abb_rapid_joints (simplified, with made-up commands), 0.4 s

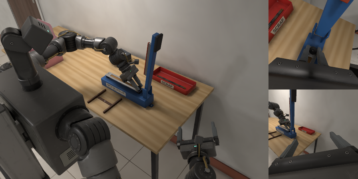R joints -23 43 61 129 -59 18 -129, 400 -450 1029, 84 54 -7, 53 -78 32, 110. L joints 86 23 -92 91 -50 3 -100, 585 11 879, 13 -59 -80, -98 -21 0, 25. Torso joints 662. Base. Camera -133 -679 1683, 54 55 -64, 67 -74 -6
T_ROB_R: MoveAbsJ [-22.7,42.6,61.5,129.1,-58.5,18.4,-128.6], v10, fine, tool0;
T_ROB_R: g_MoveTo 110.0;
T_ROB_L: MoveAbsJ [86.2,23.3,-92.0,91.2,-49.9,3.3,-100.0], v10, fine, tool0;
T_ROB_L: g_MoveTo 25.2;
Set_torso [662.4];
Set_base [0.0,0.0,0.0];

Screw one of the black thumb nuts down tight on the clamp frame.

T_ROB_R: MoveAbsJ [-22.7,42.6,61.4,129.0,-58.5,18.4,-128.6], v10, fine, tool0;
T_ROB_L: MoveAbsJ [86.2,23.6,-92.0,91.4,-49.6,3.3,-100.5], v10, fine, tool0;
T_ROB_L: g_MoveTo 37.2;
Set_base [0.1,0.0,0.0];
